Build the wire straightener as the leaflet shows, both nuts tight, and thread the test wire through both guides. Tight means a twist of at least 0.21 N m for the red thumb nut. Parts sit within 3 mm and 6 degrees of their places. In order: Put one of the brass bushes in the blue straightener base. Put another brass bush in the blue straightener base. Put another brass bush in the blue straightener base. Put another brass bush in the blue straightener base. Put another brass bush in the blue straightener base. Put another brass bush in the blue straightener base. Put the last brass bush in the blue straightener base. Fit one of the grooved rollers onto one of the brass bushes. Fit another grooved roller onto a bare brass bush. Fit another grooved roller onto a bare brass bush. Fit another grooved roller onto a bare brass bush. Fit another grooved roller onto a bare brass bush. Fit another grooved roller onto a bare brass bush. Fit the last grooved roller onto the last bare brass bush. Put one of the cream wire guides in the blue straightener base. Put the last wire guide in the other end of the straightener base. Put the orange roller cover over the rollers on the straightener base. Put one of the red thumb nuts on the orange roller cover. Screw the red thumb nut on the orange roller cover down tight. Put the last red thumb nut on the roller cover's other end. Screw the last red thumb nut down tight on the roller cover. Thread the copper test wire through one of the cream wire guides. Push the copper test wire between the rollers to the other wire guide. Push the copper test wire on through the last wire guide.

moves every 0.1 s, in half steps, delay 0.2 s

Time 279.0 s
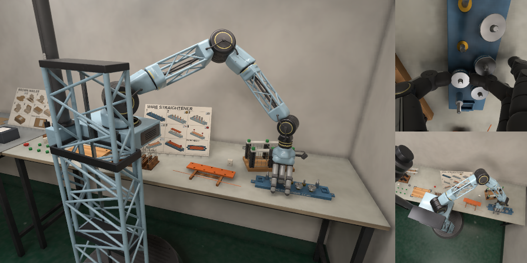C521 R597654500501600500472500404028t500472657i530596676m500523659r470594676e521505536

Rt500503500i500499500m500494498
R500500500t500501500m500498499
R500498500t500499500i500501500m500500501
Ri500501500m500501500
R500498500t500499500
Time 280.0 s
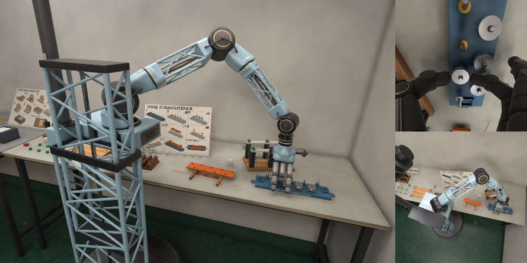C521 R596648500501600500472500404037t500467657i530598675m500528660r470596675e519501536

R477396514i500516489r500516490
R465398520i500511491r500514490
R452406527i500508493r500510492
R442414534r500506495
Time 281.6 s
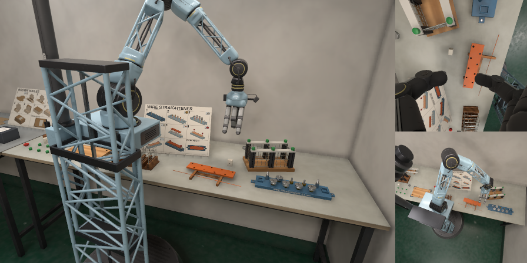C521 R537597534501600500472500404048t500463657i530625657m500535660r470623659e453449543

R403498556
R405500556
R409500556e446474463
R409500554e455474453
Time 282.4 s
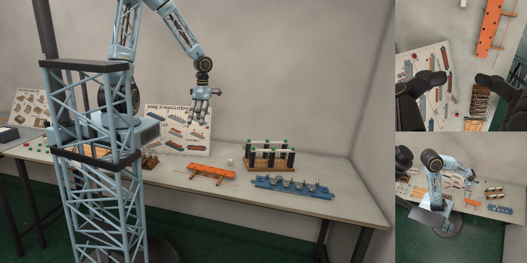C521 R499596556500600500472500404048t500463657i530625657m500535660r470623659e429440532

R403500552502484500500e464488470
R401500550500476500500
R399498547500474500500
R400498542500472500500
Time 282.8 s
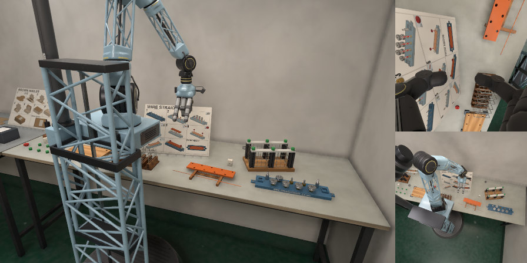C521 R475596569502600500483500402048t500463657i530625657m500535660r470623659e418437525

R434500526500480500500
R475500510
hold
hold
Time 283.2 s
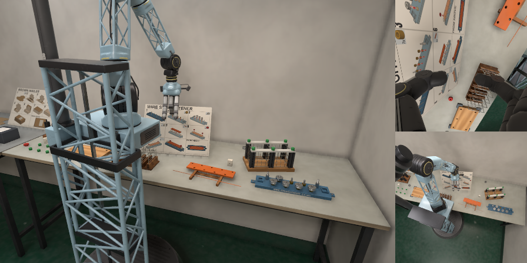C521 R461596575503600499497499400048t500463657i530625657m500535660r470623659e414436521

R455500515502488500500
R412500532502474500500
R392498535500470498500
R392500533500470498500
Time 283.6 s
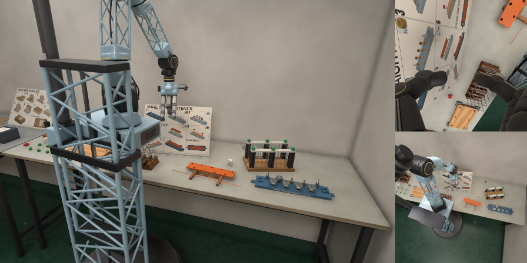C521 R452596578503600501506500400048t500463657i530625657m500535660r470623659e413435518

R392500529500468498500
R391500527500468500500
R391500525502468500500
R391500523502468500500
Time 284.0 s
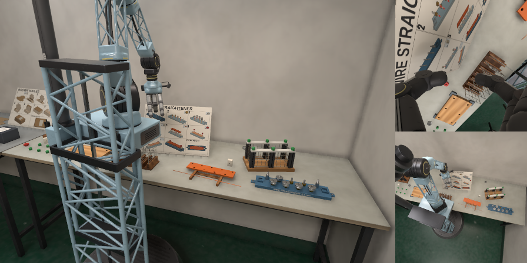C521 R432596584505600501526499403048t500463657i530625657m500535660r470623659e409435517

R389500519502468500500
R389500519502468500500
R391500519502466500500
R391500515502466500500
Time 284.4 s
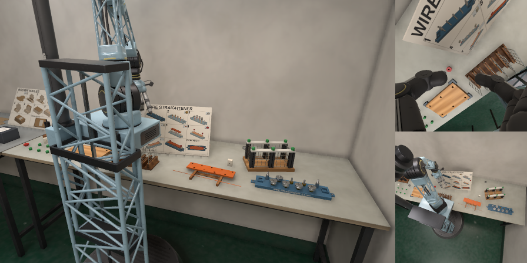C521 R405596590507600504551500414048t500463657i530625657m500535660r470623659e401435517

R389498513502468500500
R389500513502468500500
R391500513502466500500
R392500511502466500500
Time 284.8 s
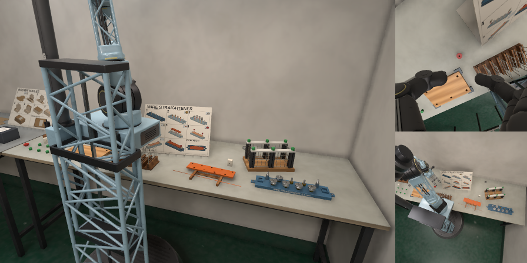C521 R381596593507600506571499429048t500463657i530625657m500535660r470623659e393437518

R390502511502468502500
R388504511502468502500
R390506511502468500500
R392510509502468500500
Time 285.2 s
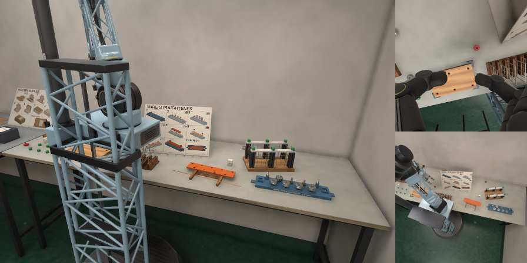C521 R357596596506599509586499449048t500463657i530625657m500535660r470623659e384440521

R392514509502468502500
R392518509502468502500
R394524509504468502500
R396532511504468502500
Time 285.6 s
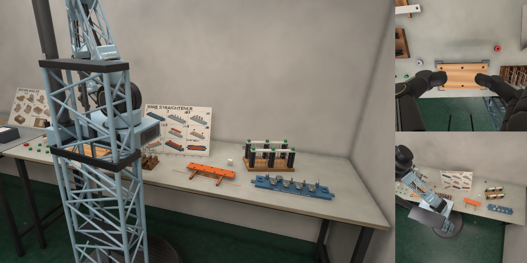C521 R333599598505599512596499471048t500463657i530625657m500535660r470623659e372445525

R400540510502470502500
R404548510502470502500
R410558508504470502500
R416566507504470502500
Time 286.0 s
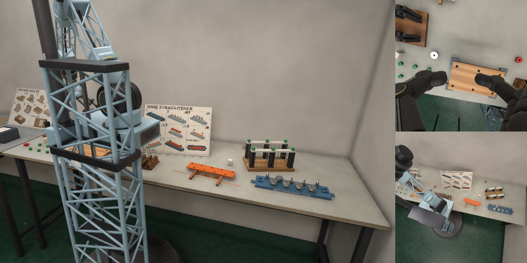C521 R311608600502599514600499494048t500463657i530625657m500535660r470623659e359453531

R426578507504472502500
R436586508504472504500
R450596505502472504500
R464600506502476502500
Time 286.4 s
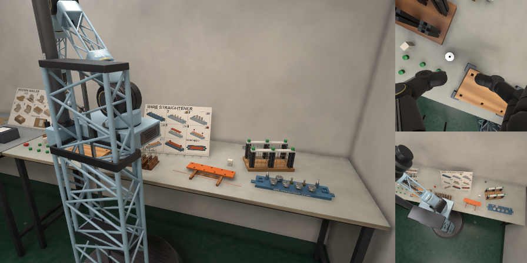C521 R294624601498599516599499517048t500463657i530625657m500535660r470623659e345465539

R476602506502484502500
R486600501
R496580500
R502556502
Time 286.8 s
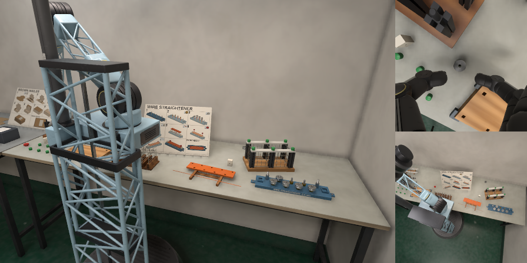C521 R287646602496599516596499529048t500463657i530625657m500535660r470623659e334480547

R502528502
hold
R502498500
hold
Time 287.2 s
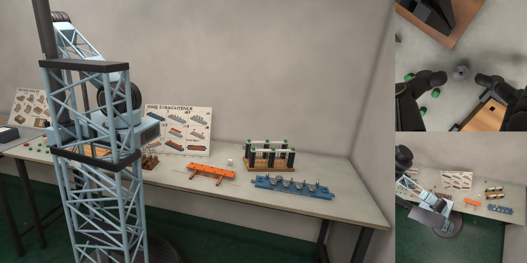C521 R287654602495599516596500529048t500463657i530625657m500535660r470623659e330486549

hold
hold
R502516500t500503500m500496500r500502498
R502530502t500504500m500495500
R502532502m500495500
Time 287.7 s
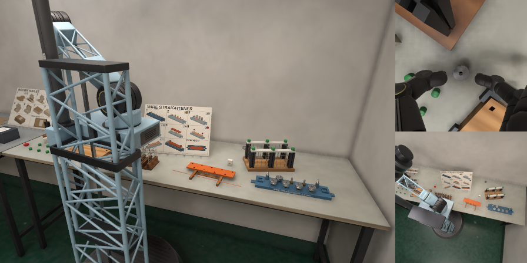C521 R287654602495598517596500529048t500464657i530625657m500535660r470623659e330486549

R502524500t500504500m500495500
R502512500t500506500m500495500
R500506500m500495500
Rm500495500
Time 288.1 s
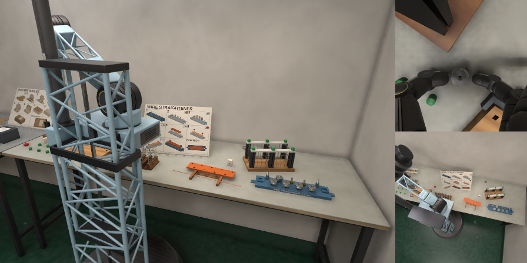C521 R288660602496599517596499529037t500468657i530625657m500528660r470623659e328490551

R502502500t500498500m500499500
Rt500500499i500498502m500497499r500500499
Rt500502499i500494505m500495498r500497503
Rt500504498i500493506m500493497r500492506
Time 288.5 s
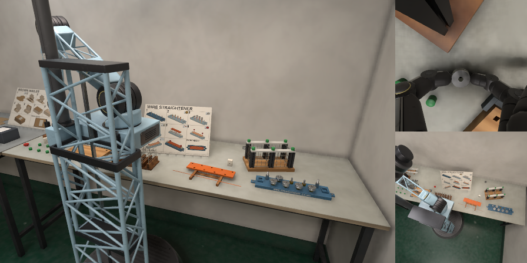C521 R287660602496599517596499529031t500471658i530625657m500525660r470623658e327491550

Ri500492506r500490508
Rt500505499i500492506m500493498r500492506
R500500500i500492506
R500488500t500505499i500492505
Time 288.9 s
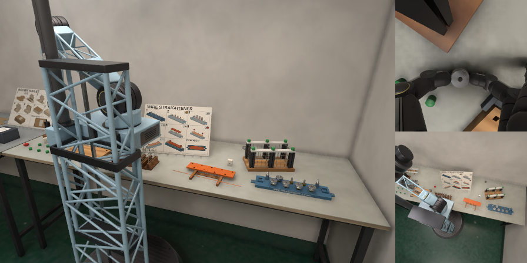C521 R288660602497599517596498529030t500471657i530616663m500524659r470622659e327491550

R500478500t500505498i500492505m500492497r500492506
R502482500i500492505r500492506
R502492500t500504499i500492505m500493498r500492505
R500498500i500492504m500494498r500492505
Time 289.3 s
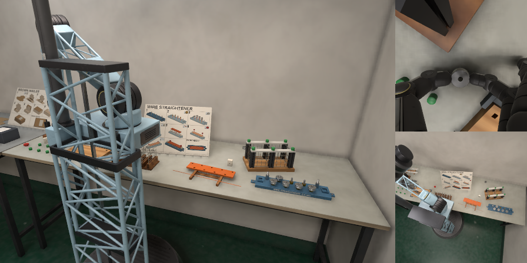C521 R288658602496599517596499529029t500471657i530608669m500524660r470616664e328489550

Ri500493503m500493497r500492505
Rt500505498i500495502m500492496r500492505
Ri500497502r500492505
Ri500498501r500492505
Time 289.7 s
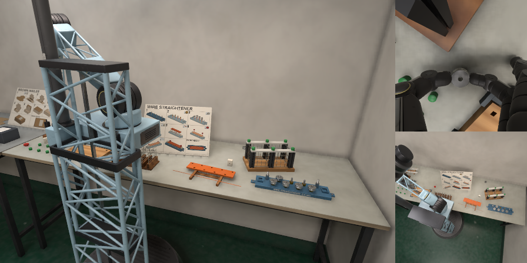C521 R288657602495599517596500529029t500471658i530597675m500524660r470607670e329488550

R500500498500500502500m500492497r500492504e509498511
Re513498519
hold
R500478500r500492504
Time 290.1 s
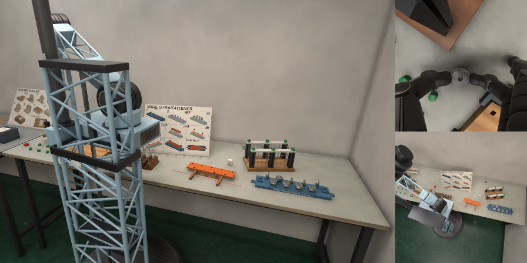C521 R288657602496599517596499529029t500471658i530594676m500524660r470604672e330487551

R502442500
R512412499500504502500
R520398497500512502500e552428471
R528396496500520500500
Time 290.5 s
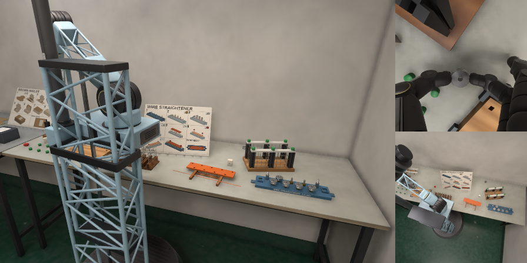C521 R288649602495598517596500528029t500471658i530594676m500524660r470596676e336479548

R538396498498524500500
R550402495498526500500
R562410494500528498500
R570418494500528498500
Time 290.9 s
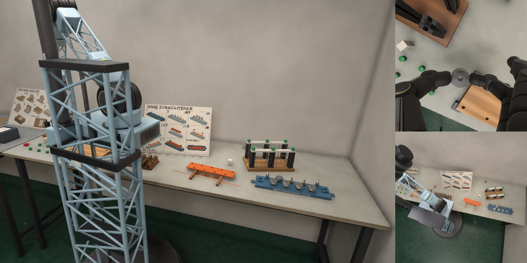C521 R294629602496598517599501516029t500471658i530594676m500524660r470596676e345467542

R578424491498528498500
R588434492498530498500
R596444490500530498500
R600452490500530498500
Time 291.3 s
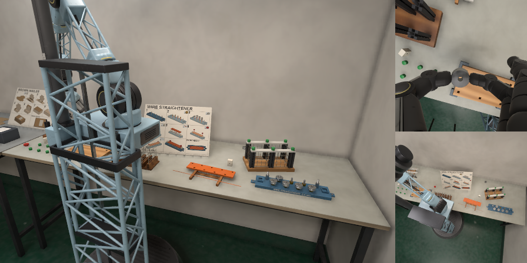C521 R311609600500598517600501493029t500471658i530594676m500524660r470596676e360452529

R602460490498530498500
R606468491498530498500
R608474491500530498500
R606478489500532498500e561476484
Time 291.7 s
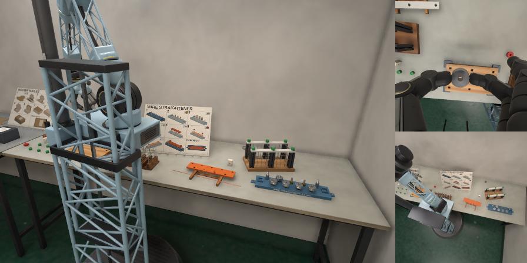C521 R332599598504599517596501471029t500471658i530594676m500524660r470596676e373443522

R606484489500532498500e568478494
R608490491500530498500e560482492
R608492489498530498500
R607494487498532498500
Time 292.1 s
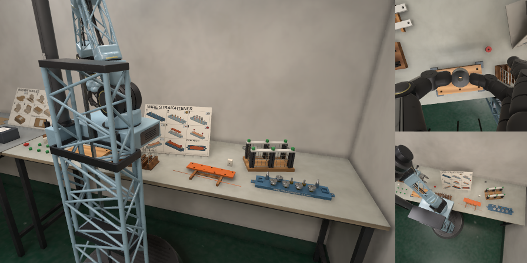C521 R355595595508598516586501449029t500471658i530594676m500524660r470596676e387438519

R610498489500532498500
R610500489500532498500
R610498491500532498500
R610498491500532498500
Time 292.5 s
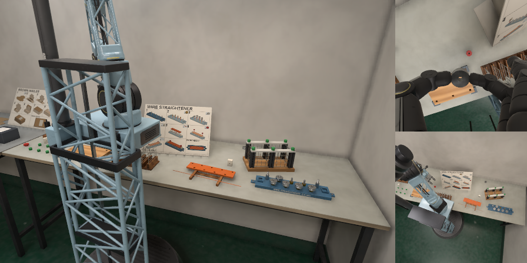C521 R379594593511599513572501431029t500471658i530594676m500524660r470596676e397436515

R610500489500532498500
R610500489500530498500
R610500489500530498500
R610498489500532498500
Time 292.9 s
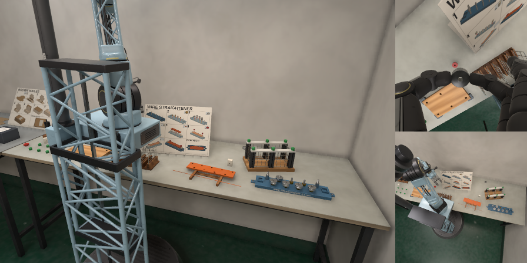C521 R400594591513599510556501417029t500471658i530594676m500524660r470596676e402435514

R609498485498532498500
R609500481498530498500
R609500477500530498500
R609500475500530496500
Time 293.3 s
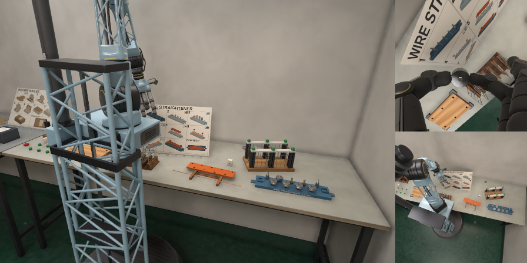C521 R426594587515599505532500405029t500471658i530594676m500524660r470596676e409434513

R608500471500530496500e507502510
R606500469500530498500
R604498467500528498500
R583498475500522498500
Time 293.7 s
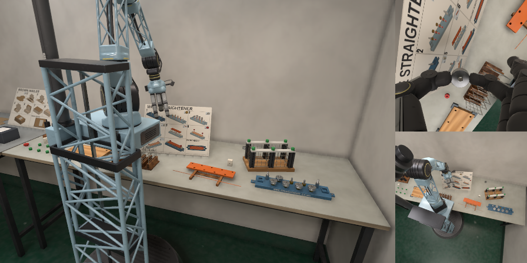C521 R449594581516599502510500401029t500471658i530594676m500524660r470596676e412434515

R539500489
hold
R500500500
hold
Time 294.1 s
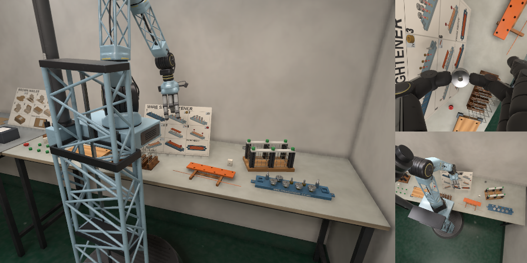C521 R463594577516599500498501400029t500471658i530594676m500524660r470596676e414435517

R502500500500500498500
R506500498500502498500
R543500483500512498500
R582500469500522500500
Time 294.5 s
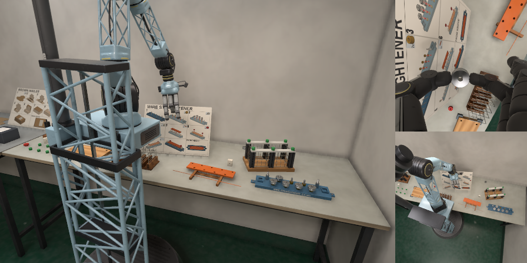C521 R463594577517598500498500400029t500471658i530594676m500524660r470596676e414435517

R602500459500526502500
R601498455500526500500
R595498456500522498500
R591500456498516498500e521512539
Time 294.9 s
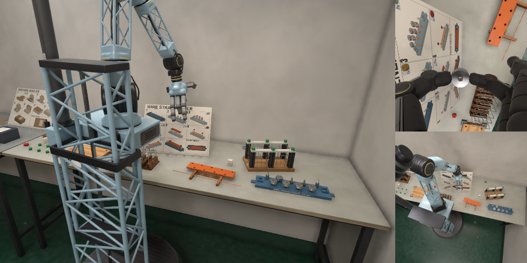C521 R480594570516599497482500402029t500471658i530594676m500523660r470596676e418436522

R590500458e524510535
R583500457
R581498455500502498500
R579498457
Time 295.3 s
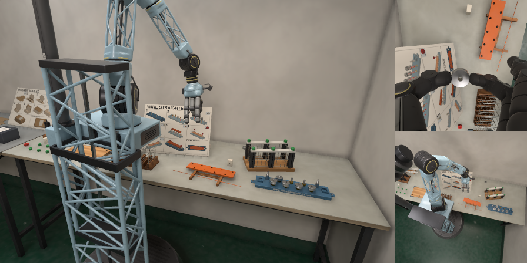C521 R500594560516599495472500404029t500471658i530594676m500523660r470596676e424438529

R579500457
R581500453
R581498453
R581500451
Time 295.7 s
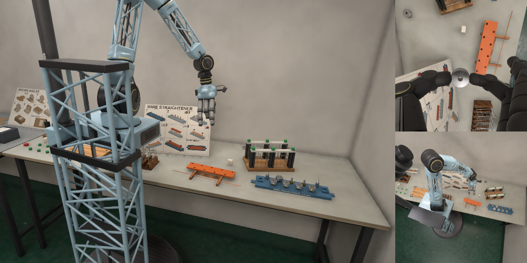C521 R518594551516599495472500404029t500471658i530594676m500523660r470596676e434440532

R585500450
R587500448
R587500446
R589502444
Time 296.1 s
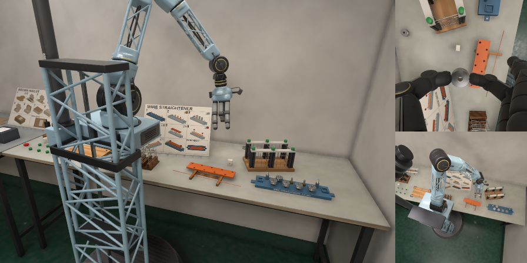C521 R536594540516599495472500404029t500471658i530594676m500523660r470596676e447444534

R593506444
R593510444
R591512444
R591516444
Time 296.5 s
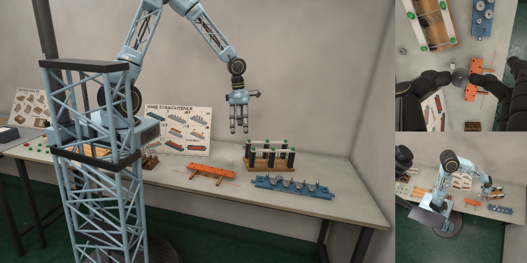C521 R556596528516599495472500404029t500471658i530594676m500523660r470596676e462449535

R591520444
R591526446e581540481
R589530448e581544479
R585538448500500498500e581550479
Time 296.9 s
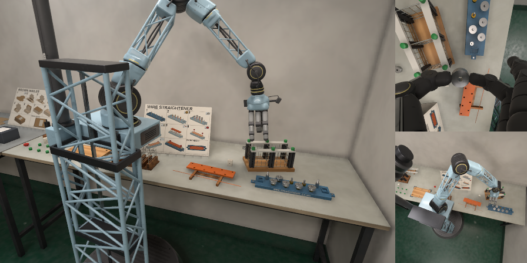C521 R576600516516599495472500404029t500471658i530594676m500523660r470596676e480458533

R583548451
R577558453
R571566455
R562576464
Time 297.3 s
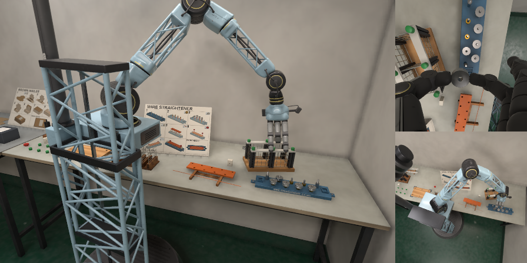C521 R595609505516599495472500404029t500471658i530594676m500523660r470596676e498471528

R550588471
R537596480
R525598486
R514588493
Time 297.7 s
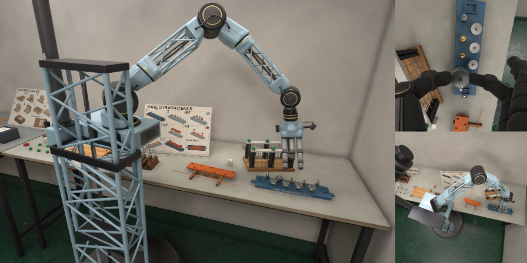C521 R608627497516599495472500404029t500471658i530594676m500523660r470596676e514486524

R506568498
R500542502
hold
R498502502
